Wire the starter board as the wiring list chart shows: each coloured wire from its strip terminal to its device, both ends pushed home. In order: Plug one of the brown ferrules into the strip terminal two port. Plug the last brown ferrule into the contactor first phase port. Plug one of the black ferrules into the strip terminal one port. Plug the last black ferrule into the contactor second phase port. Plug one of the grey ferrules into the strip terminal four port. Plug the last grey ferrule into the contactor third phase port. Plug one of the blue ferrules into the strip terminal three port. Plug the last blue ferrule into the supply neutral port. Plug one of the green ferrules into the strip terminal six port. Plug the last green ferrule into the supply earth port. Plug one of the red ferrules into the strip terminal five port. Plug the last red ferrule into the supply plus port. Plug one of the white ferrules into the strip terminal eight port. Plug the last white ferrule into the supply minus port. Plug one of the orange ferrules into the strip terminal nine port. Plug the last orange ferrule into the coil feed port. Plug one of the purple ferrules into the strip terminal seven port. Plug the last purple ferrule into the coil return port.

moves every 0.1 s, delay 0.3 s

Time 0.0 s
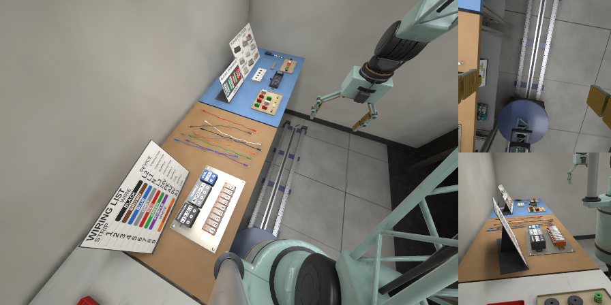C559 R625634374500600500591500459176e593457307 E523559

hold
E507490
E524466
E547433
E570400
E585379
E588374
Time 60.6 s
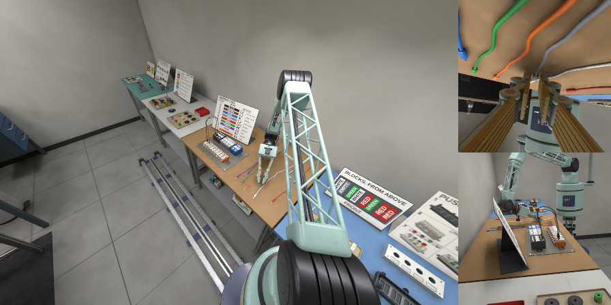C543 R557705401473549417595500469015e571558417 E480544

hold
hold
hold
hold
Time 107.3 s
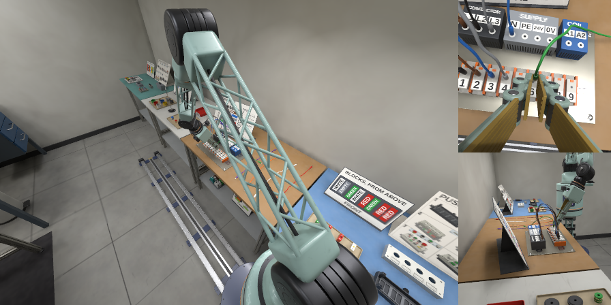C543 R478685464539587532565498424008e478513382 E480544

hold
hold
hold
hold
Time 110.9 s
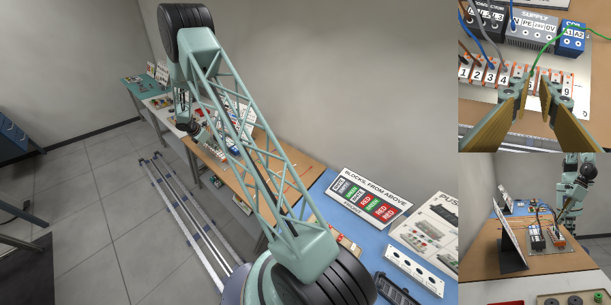C543 R478677457543585531574487434018e475507376 E480544

R535491488476481482500
R540499495474483483500
R544505500473485484500
R546508502472486486500
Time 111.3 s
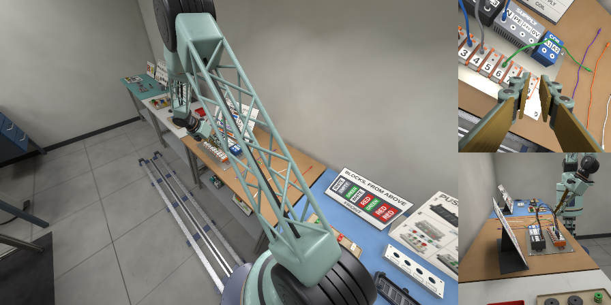C543 R488670450553582523582457463018e478503375 E480544

R546509502471486488500
R547510503470486491500
R546510503469487493500
R546509502469489496500
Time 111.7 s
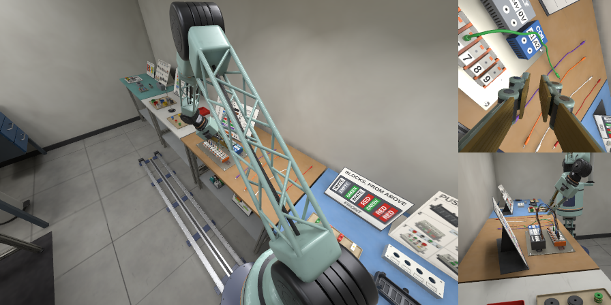C543 R506672450564576504576435504018e484512385 E480544

R546510502468489499500
R546510503468490502500
R546509503469490504500
R545511503470491507500
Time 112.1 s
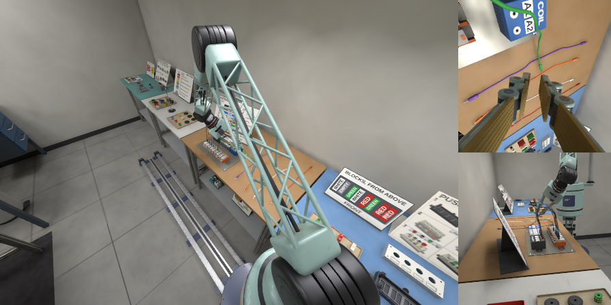C543 R526676451569571482569445547018e494525397 E480544

R546513502470492509500
R542519501474493510500
R531526499482495508500
R519529498490497504500
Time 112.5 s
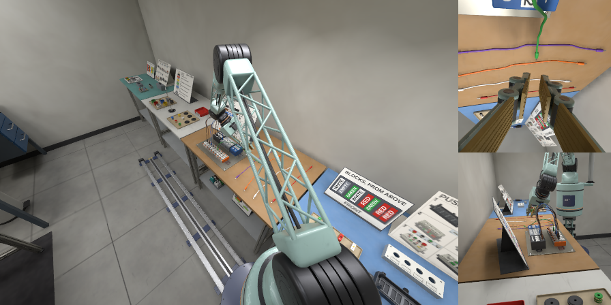C543 R544680452565565460565480573018e510538408 E480544

R509526498496498501500
R504517498
R501507499
hold
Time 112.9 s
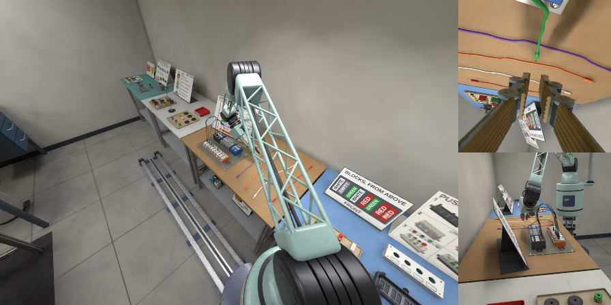C543 R554692451561562450563501578018e518552414 E480544

hold
R502508498500500500500
R505517496499500499500
R507524494499501498500
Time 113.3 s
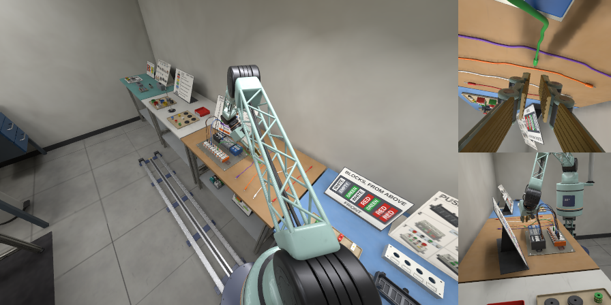C543 R554693451561562451562500578018e517553415 E480544

R507524494499501498500
R505518495
R503511497
R501504499
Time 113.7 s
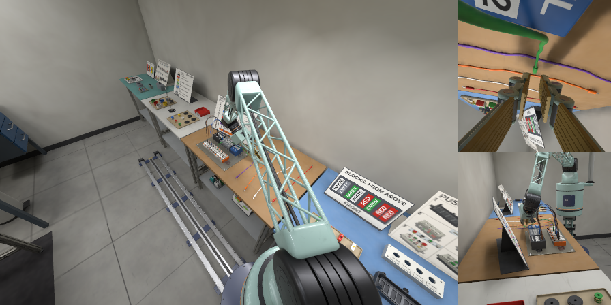C543 R557701449562560449563500578018e518560417 E480544

hold
hold
R500500499500500500491
R500500500500500500482
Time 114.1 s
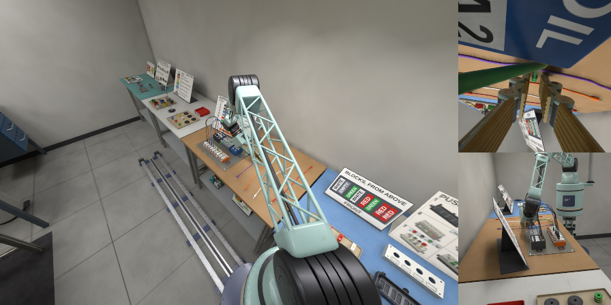C543 R557704448562560449563500578018e518563417 E480544

hold
hold
hold
hold
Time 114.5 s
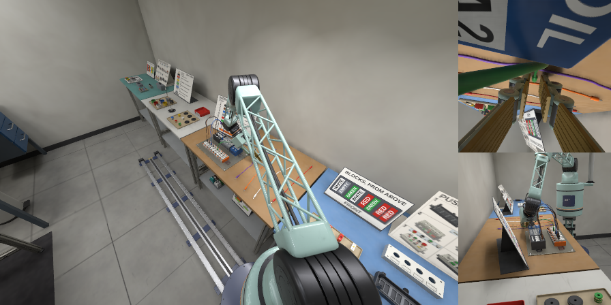C543 R557704448562560450563500578009e518562418 E480544

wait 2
R501494499
R501487498500500501500
R498477500501502506500
R494471502502504512500
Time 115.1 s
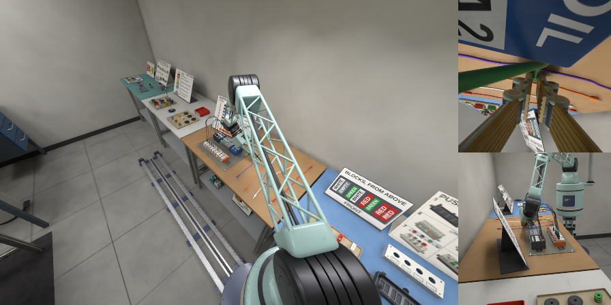C543 R558704448562560449563500578008e518562417 E480544

R486469507505507523500
R478471511508510532500
R472472515511511537500
R468474518514512539500
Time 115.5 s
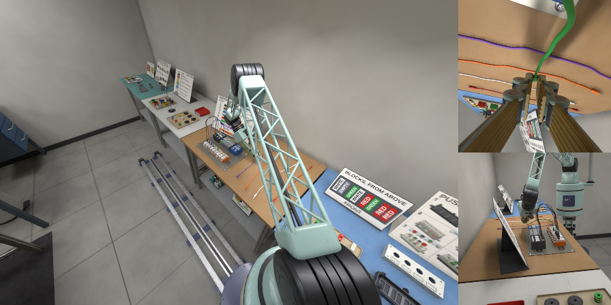C543 R555693449551570450565507576008e524545414 E480544

R467475519516511538500
R467474520518511535500
R467474520520511531500
R468474520521510525500
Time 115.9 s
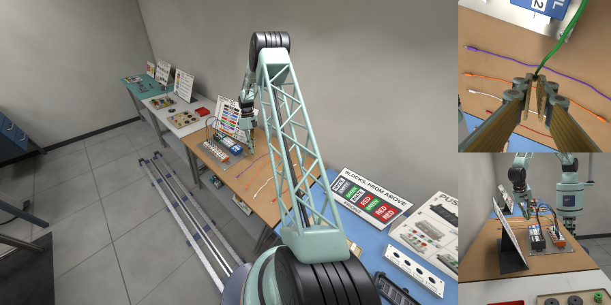C543 R542682456505592462566526571008e541521405 E480544

R469475520521510520500
R469475519520509516500
R470475519520508511500
R470475519519508507500
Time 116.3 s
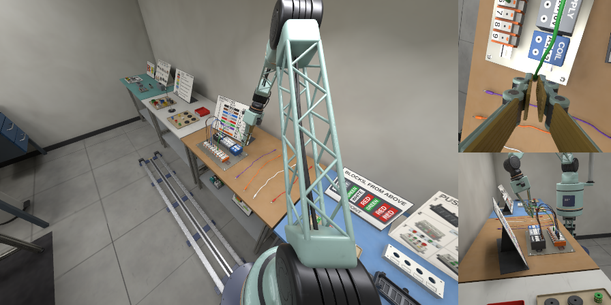C543 R528672464470595490565528570008e551503394 E480544

R471476518518508502500
R472479518517507499500
R471487518515505497500
R472502520512504496500
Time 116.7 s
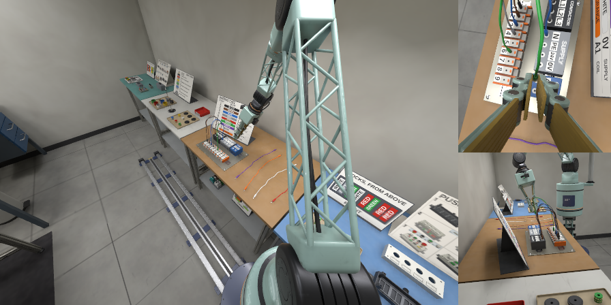C543 R514661472462590522572514568008e548491385 E480544

R474521522509503496500
R478538521505502498500
R484545519
R489542515
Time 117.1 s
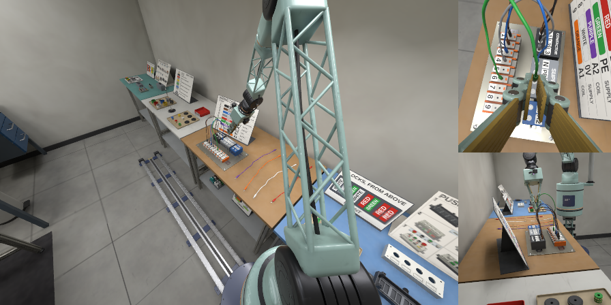C543 R503664480468588536575500566008e537491384 E480544

R493532509
R497518505502501500500
R499509502
hold
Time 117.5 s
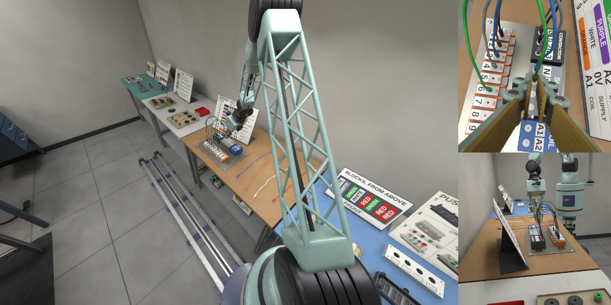C543 R498680485468587537575500566008e532504394 E480544

hold
R500500500
hold
R500501500
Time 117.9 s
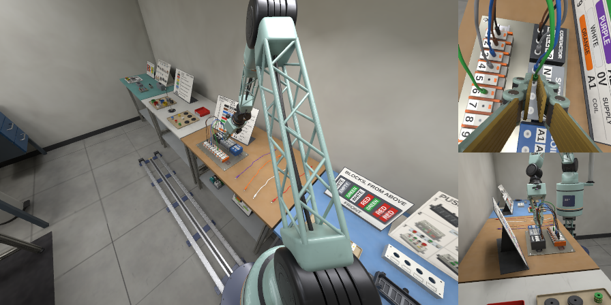C543 R498682486468587538576499565008e532506395 E480544

R500503500
R500505500
R500506500501500500500
R500506500
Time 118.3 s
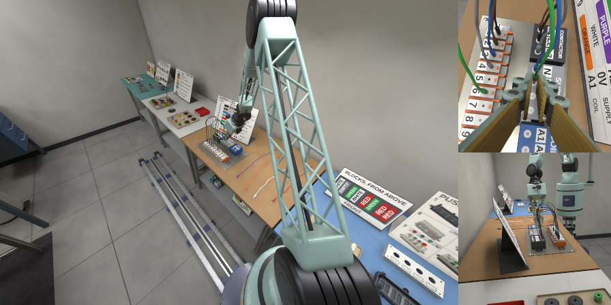C543 R498682486468587538576499565008e532506395 E480544

R500506500
R500506500
R500506500
R500507500
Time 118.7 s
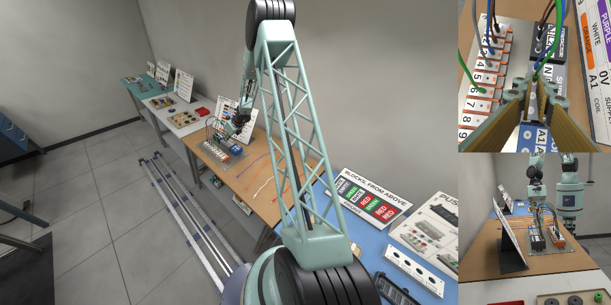C543 R498685486468587539576499565008e531508396 E480544

R500509500
R500509499
R500510499
R500512499
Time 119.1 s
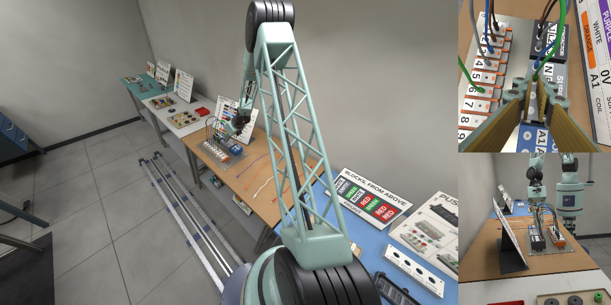C543 R498686486468586539576499565008e532509397 E480544

R501513499
R500514499
R500510499
R500509499498500498500
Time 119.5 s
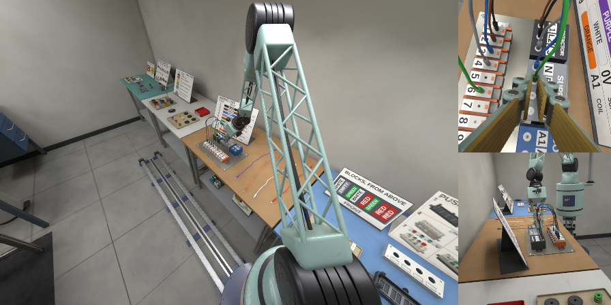C543 R498688486467586540576499565008e532510398 E480544

hold
hold
hold
R500504499
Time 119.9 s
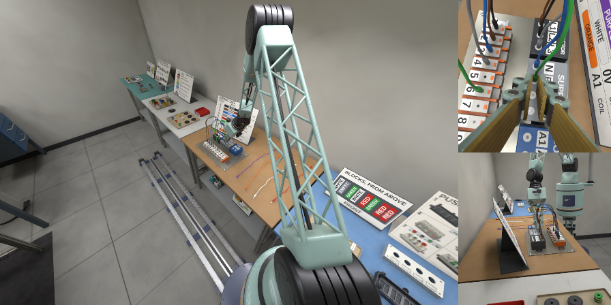C543 R498688486468586539576499565008e532511398 E480544

R500500499498500499510
R500499500499500499500
hold
hold
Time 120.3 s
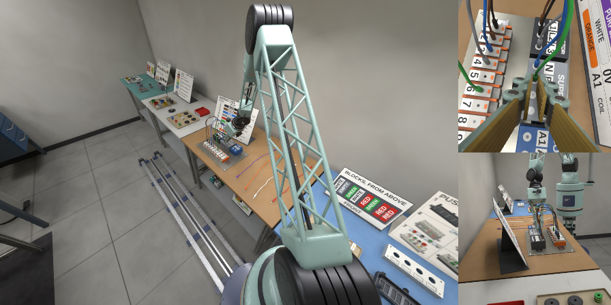C543 R498688485468587538576499565013e532510398 E480544

R500499499
R502493497
R505486494
R511475487499502502500
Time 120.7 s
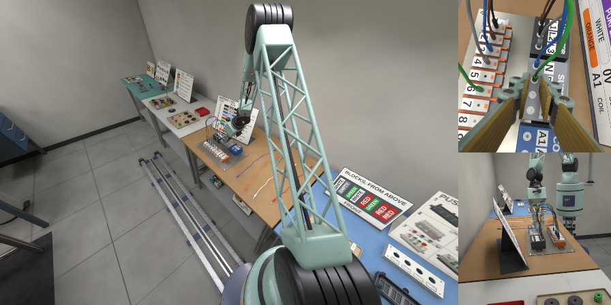C543 R498687485469587538576499565018e531510397 E480544

R518469478496504505500
R528468468492508509500
R535474460487511513500
R539485453483514515500
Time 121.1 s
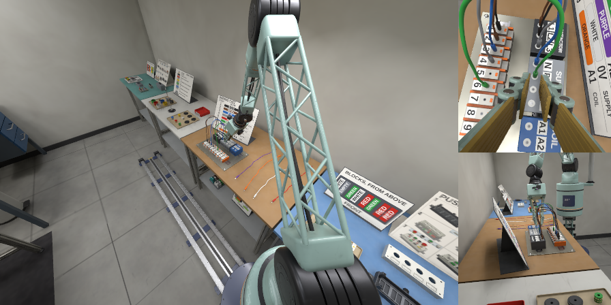C543 R504676479467586538579503562018e535501392 E480544

R542495448479515516500
R542503446476516516500
R543508445474516516500
R541510444472515515500
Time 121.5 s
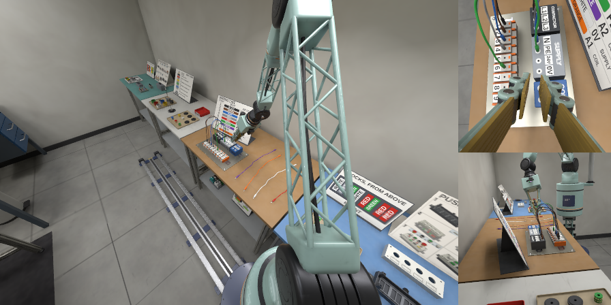C543 R520670459456586527586532539018e552492385 E480544

R542511444471515513500
R542511444469515511500
R542510444468514510500
R543510445467513508500
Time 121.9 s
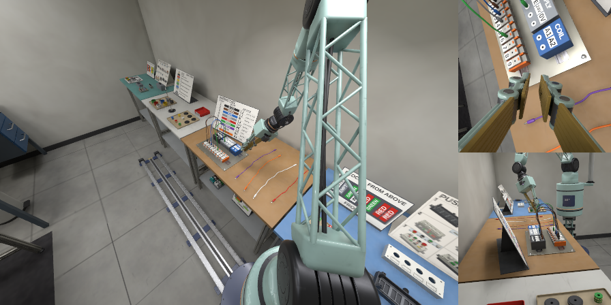C543 R535673439444582511583555506018e573495385 E480544

R542510445466512506500
R542509444465511504500
R542510445465509502500
R543510444464507500500
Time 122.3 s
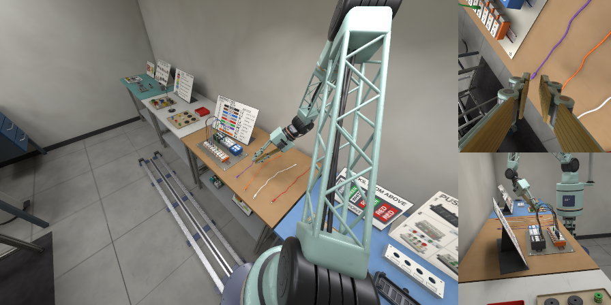C543 R554677413433573488571557458018e593503386 E480544

R542510445463506498500
R540512447464504496500
R536516451467502494500
R525523462474500494500
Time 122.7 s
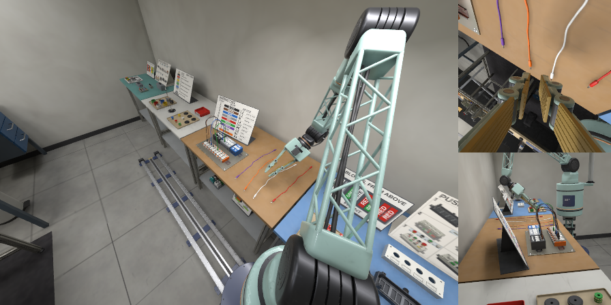C543 R572681390429561464562529427018e611516386 E480544

R514529473482498496500
R505527485490497497500
R500521493
R499511498
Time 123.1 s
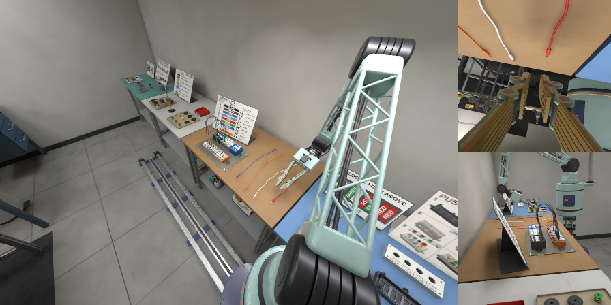C543 R580689377430551450560503420018e622532390 E480544

hold
hold
hold
R496509497
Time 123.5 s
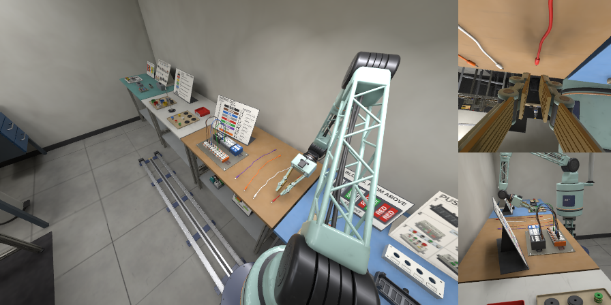C543 R580694375432550446562500422018e622538393 E480544

R492517493
R489523491501500500500
R490522491
R492517493
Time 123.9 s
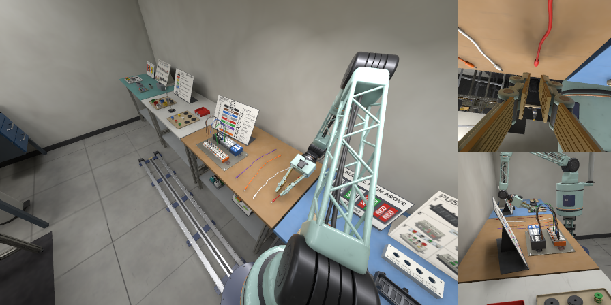C543 R578699373432550446562500422018e622541394 E480544

R495510496
R498505498
hold
R500501500500500500491
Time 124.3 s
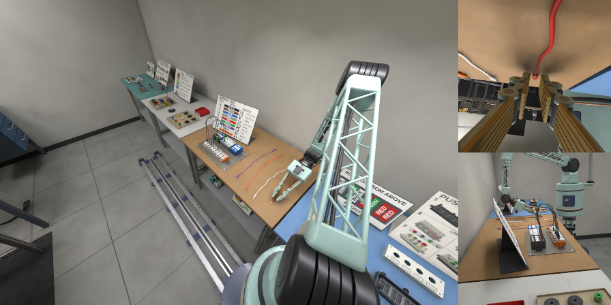C543 R575705371432550446562500422018e622546397 E480544

R500501500500500500491
R500501500500501500491
R499501500501501499488
hold
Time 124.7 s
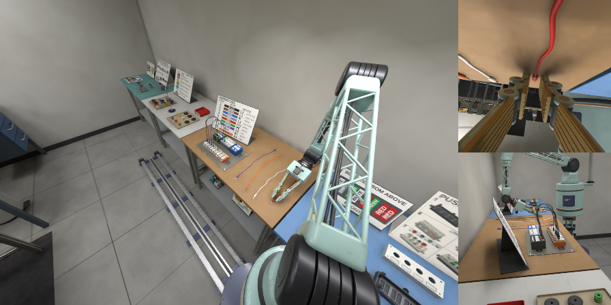C543 R575705371432550446562500422011e621547397 E480544

hold
R500501500
hold
hold
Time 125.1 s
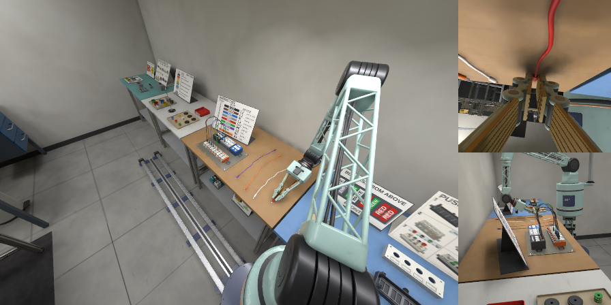C543 R575705371432551447562500421008e622546396 E480544

R498494501
R495486502500499500500
R489474504500497498500
R483465508499495495500
R477461511499491490500
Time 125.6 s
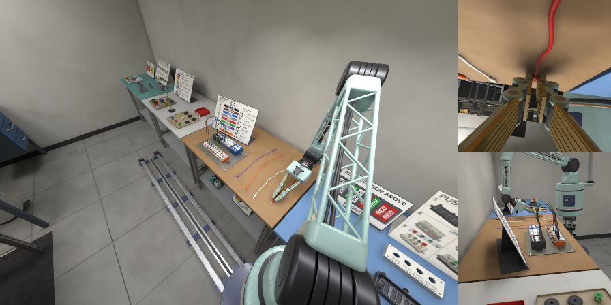C543 R574703371432551447562500421008e620544396 E480544

R473462513499487486500
R471465514499485483500
R471467514501485483500
R471469514503486483500
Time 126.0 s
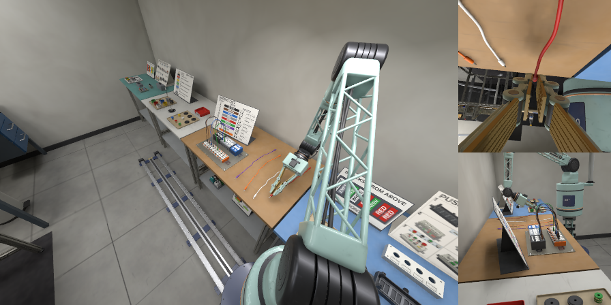C543 R565687375446559440570491429008e599523396 E480544

R471469514504487483500
R470468516506488482500
R469467517508489482500
R468471519510490483500
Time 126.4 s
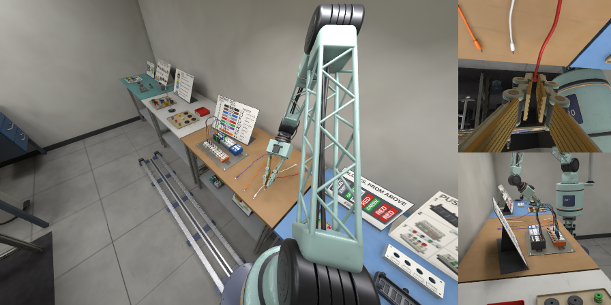C543 R555675381473571435578476442008e567503393 E480544

R466478522511490483500
R463484526512491484500
R459493533514491484500
R457502539516492485500
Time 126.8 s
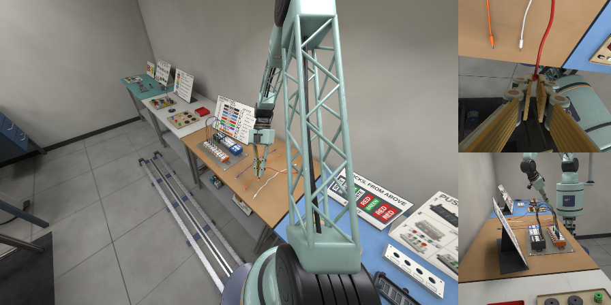C543 R542663389502582443578463450008e539488381 E480544

R453509544517494486500
R451512546519495488500
R450512547521496491500
R450512547523496493500
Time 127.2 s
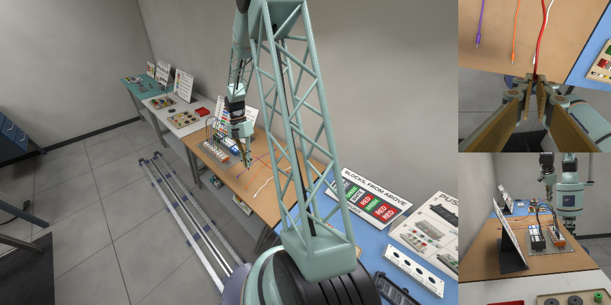C543 R525660403528588461574454451008e514487376 E480544

R450511547524497495500
R450511547524499498500
R451512548523500500500
R452513549522500502500
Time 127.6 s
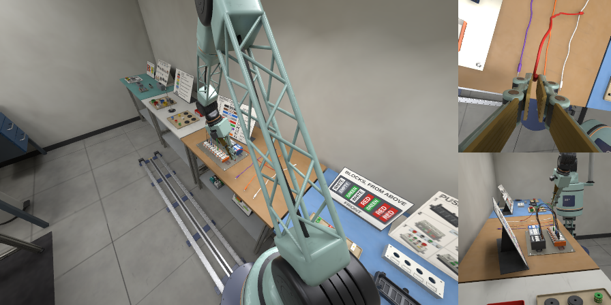C543 R501666425543590490569460440008e493492373 E480544

R455514550522501504500
R461515553522502505500
R472519553519503506500
R484522550515502506500
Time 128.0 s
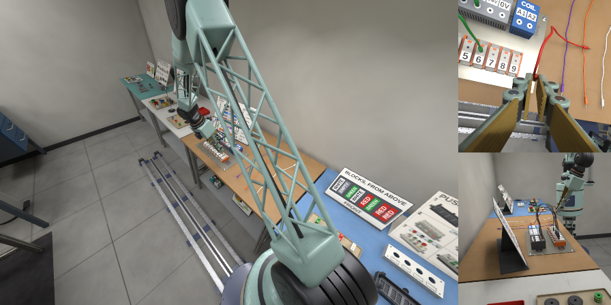C543 R481670446544589515567479429008e480500373 E480544

R497525540510500504500
R505524528506499503500
R507520516
R506514507
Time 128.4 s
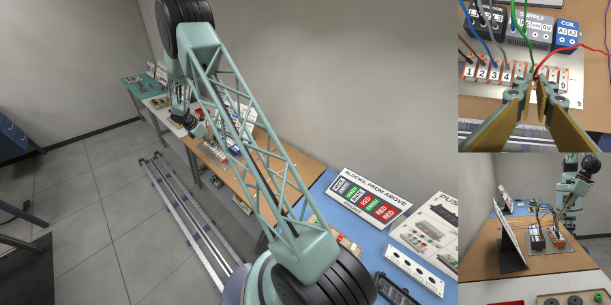C543 R472679465540587529564496424008e475512379 E480544

R503508502
hold
hold
hold
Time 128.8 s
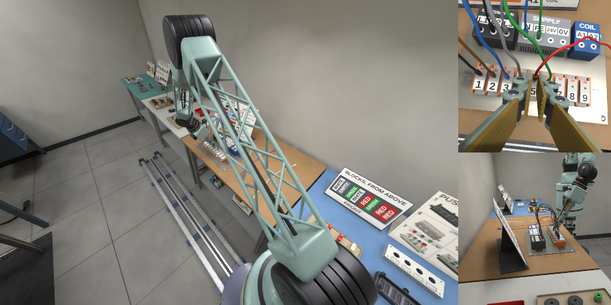C543 R473685470538586532565499424008e476516383 E480544

hold
hold
R501500500
hold
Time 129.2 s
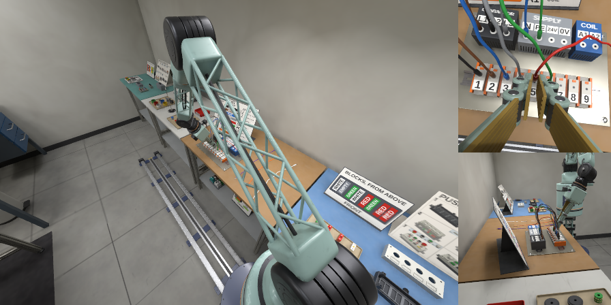C543 R474685470538586533565500424008e476516383 E480544

R501500500
hold
hold
R500501500
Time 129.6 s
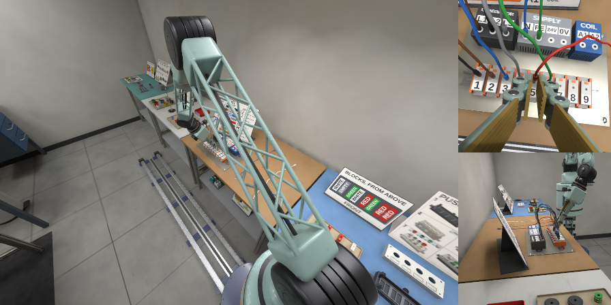C543 R474685470538586532565500424008e476516383 E480544

R500503499501500499500
R500505499
R499505500502500499500
R500505500
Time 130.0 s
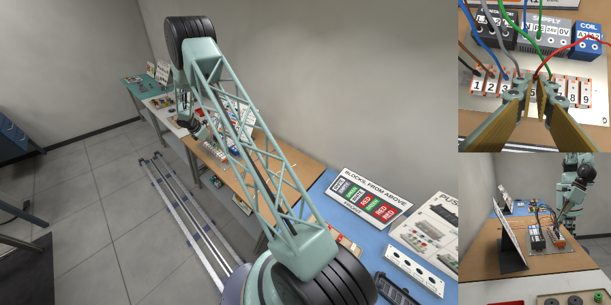C543 R474686470539586533565499424008e476516383 E480544

R500506500500500500500
R500506500
R500505500
R500506500
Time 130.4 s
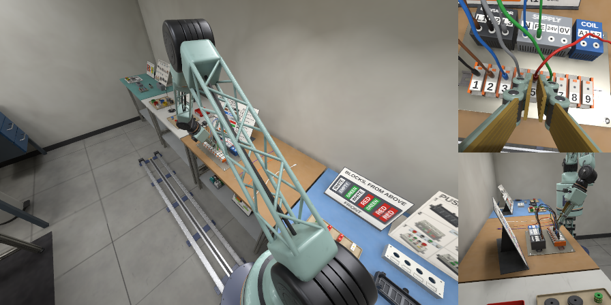C543 R474688470539585534565500424008e475518384 E480544

R501507500
R501508500
R500507499
R500509499
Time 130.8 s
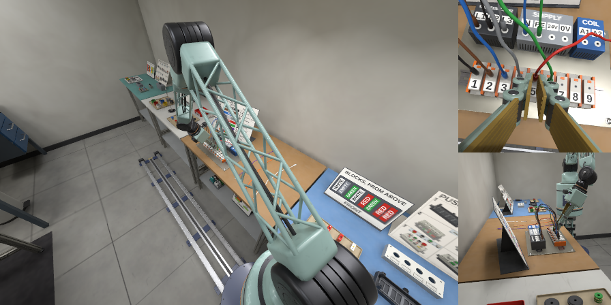C543 R474690470540585534565500424008e474520384 E480544

R501510500
R501512500
R501511500
R501511499
